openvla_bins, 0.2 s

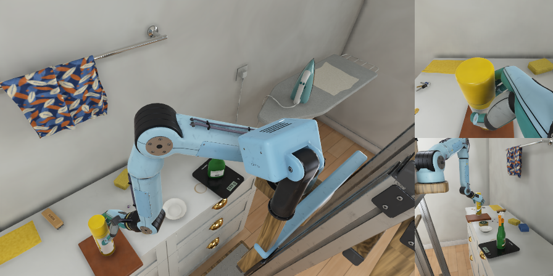R -376 342 999, -61 75 23, -54 -62 57, 51, tips 15 15 124, 21 80 125, 4 81 125, -13 75 121, -27 76 109. Camera 1137, 6 -71 -70

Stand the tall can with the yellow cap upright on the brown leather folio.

127 134 133 128 128 128 95 127 120 130 128 133 129 128 131 129 128 128 128 128 128 128
